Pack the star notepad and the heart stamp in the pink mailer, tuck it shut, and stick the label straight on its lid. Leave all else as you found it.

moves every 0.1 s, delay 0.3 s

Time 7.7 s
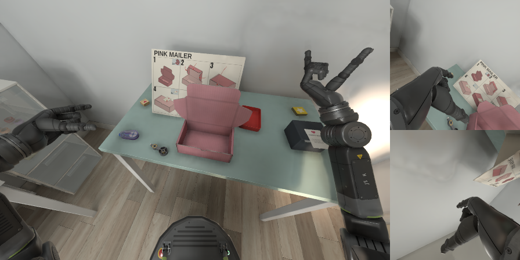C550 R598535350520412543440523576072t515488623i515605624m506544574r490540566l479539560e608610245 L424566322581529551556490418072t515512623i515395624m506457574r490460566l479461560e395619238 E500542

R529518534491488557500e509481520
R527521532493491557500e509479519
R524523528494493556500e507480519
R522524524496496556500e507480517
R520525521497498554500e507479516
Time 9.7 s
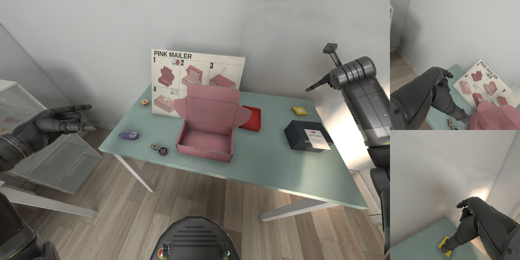C550 R639577377507582557595477522072t515488623i515605624m506544574r490540566l479539560e619574271 L424566322581529551556490418072t515512623i515395624m506457574r490460566l479461560e395619238 E500542

R504501493500509508500e501494501
R502500495500506505500e501496501
R501499497500503503500e500497501
hold
R500498499
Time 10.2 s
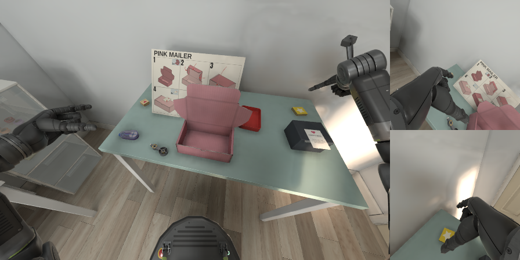C550 R642580373501582557600498501072t515488623i515605624m506544574r490540566l479539560e619571271 L424566322581529551556490418072t515512623i515395624m506457574r490460566l479461560e395619238 E500542

R499499499500500500500
hold
hold
hold
hold
R499497498
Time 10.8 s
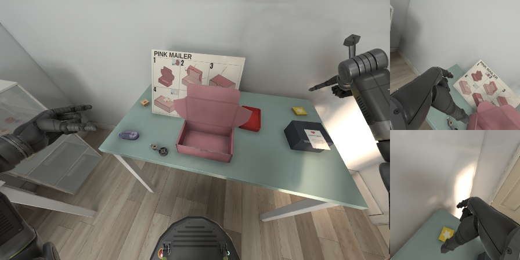C550 R642580372500582557600500500072t515488623i515605624m506544574r490540566l479539560e619571271 L424566322581529551556490418072t515512623i515395624m506457574r490460566l479461560e396619238 E500542

hold
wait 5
R500502499t500502501i500494502 L499506514498499503500t500498501i500506502
R500507499t500507502i500490502 L499513531496498506500t500493502i500513502
R500511499t500512501 L499519545495497508500t500488501i500516501
R499512500t500506501i500495500 L499522551495497510500t500487501i500512500
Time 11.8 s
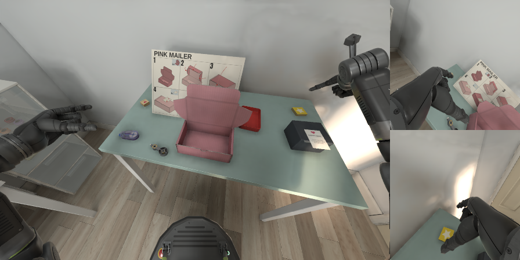C550 R642580372500582557600500500071t515488623i515604624m506544574r490540566l479539560e620571271 L424567324580530552556490418071t515512623i515396624m506457574r490460566l479461560e395619239 E500542

R499513499i500497500 L499524555494496511500i500503500
R499515499t500499500 L498524556493496511500i500503500
R500516499i500499500 L498524556493496511500
R500516499t500501499 L499524555494495511500t500498498
R500515499t500503500 L499524555494495511500t500501500i500503500l500500499
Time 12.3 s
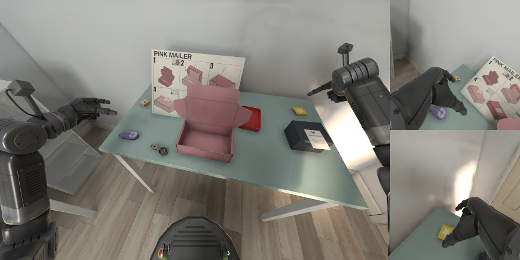C550 R642587372500582557600500500057t515497625i515594626m506544574r490540566l479539560e620574269 L424580351571549551562492422047t515496626i515412626m506457574r490460566l479461560e392612254 E500542

R500514499t500502500 L499524555494496511500t500489500i501515499m500500498r500500498l500500498
R500513499t500504501i500494501m500500499r500500499l500501499 L499524555494496510500t500497500i499500500m500500501r499500500l500500499
R499512498t500501500i500500499m500499500r499500500 L500524553494496510500t500499499i500496500m500500501
R499509498t500503500i500497500m500500499r500500499 L500520547495496510500t500502499m500500501r500500501l500500501
R500507499t500509500i500493500m500500498r500501498l500500498 L500515537496497508500i500497500
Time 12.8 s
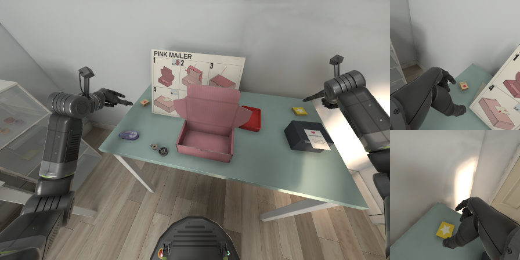C550 R642596372500582557600500500054t515499625i515592626m506544574r490540566l479539560e620577267 L423593379556567549568496427035t515490625i516423625m506457573r490460565l479461559e398606274 E500542

R500503499t500499500i500501500m500501500r500500501l501500500 L500508520
Ri500504500m500500501r500500501l500500501 L500503507
Rt500495499
hold
hold
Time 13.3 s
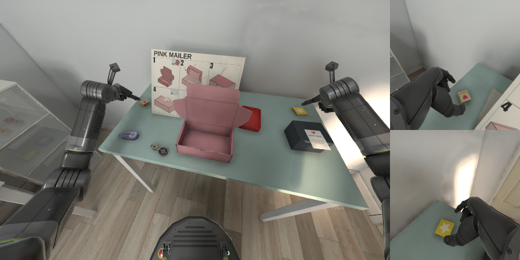C550 R642600372500582557600500500050t515502625i515590626m506544574r490540566l479539559e619579266 L423601395547575546571499429041t515492624i515414626m506457574r490460566l478461560e405601285 E500542

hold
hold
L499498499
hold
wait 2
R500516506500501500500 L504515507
